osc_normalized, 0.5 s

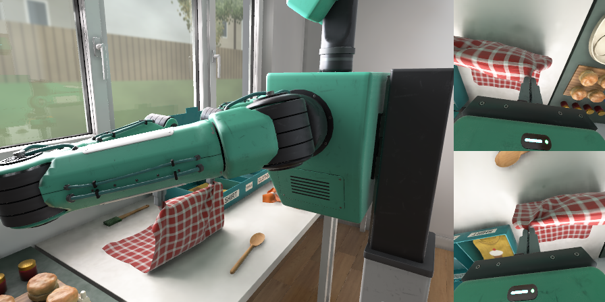R 456 -52 199, 10 0 -100, 0 100 0, 2. L 462 177 201, 10 -1 -99, 1 100 -1, 2. Base. Camera -148 732 543, 55 -80 -24, -82 -57 0

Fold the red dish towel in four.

[0.120, 0.004, -0.042, -0.001, 0.027, 0.000, 0.96, 0.141, -0.006, -0.034, 0.004, 0.040, -0.001, 0.99, 0.000, 0.000, 0.000]
